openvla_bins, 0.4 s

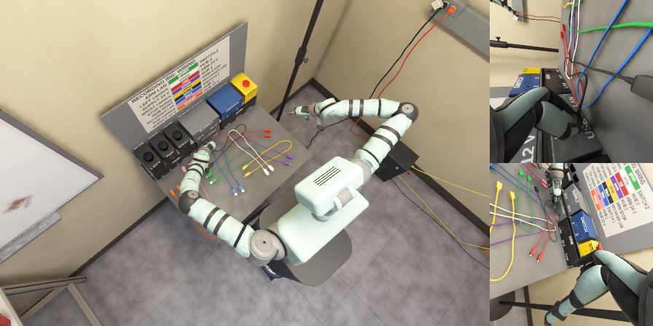R 269 -235 1281, 2 10 99, -95 -30 5, 61, tips 13 -11 103, 13 89 104, 5 37 63. L -204 -96 1371, -43 -18 88, -73 64 -23, 5, tips 14 -27 104, 13 -52 105, 5 -38 53. Base. Camera 1304, 6 -34 -94

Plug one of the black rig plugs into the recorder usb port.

128 128 128 128 128 128 192 128 128 128 128 128 128 128 128 128 124 127 128 128 128 128 0 131 109 116 132 146 114 128 128 129 128 128 128
